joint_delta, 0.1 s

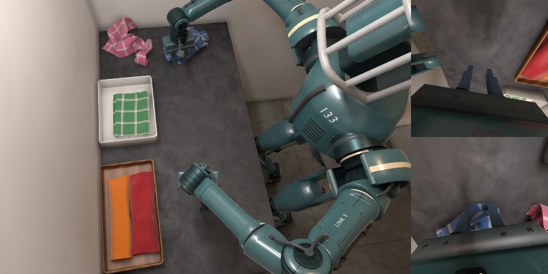R joints 63 73 -78 93 82 -77 -81, 428 -437 34, -1 0 -100, 98 20 -1, 35. L joints 115 33 -126 102 -54 59 132, 425 104 143, -16 -26 -95, 98 -16 -12, 30. Torso joints 325. Camera 511 372 1063, -12 -40 -91, -99 15 6

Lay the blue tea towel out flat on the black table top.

R493496497492498510487500
